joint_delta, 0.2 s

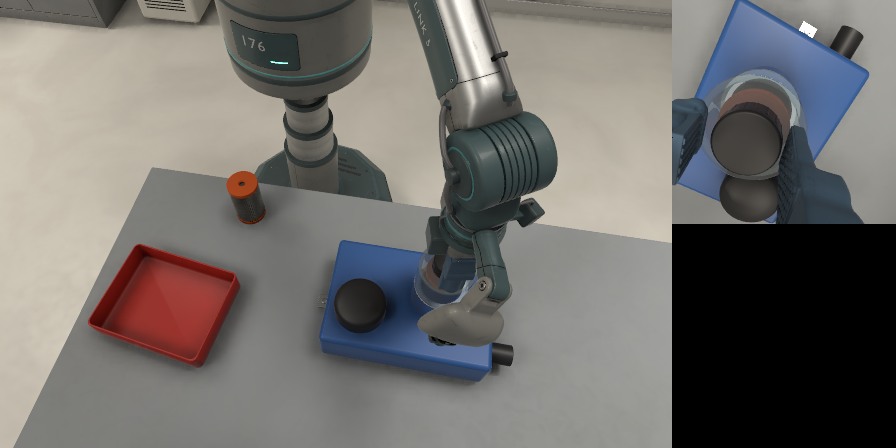R joints -41 61 60 1 59 110, 573 474 198, 0 1 -100, 94 35 0, 53. Torso joints 299. Base. Camera 878 441 790, -48 -20 -85, -35 94 -3

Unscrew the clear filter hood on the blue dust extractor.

R506488525499486764500 B500500500
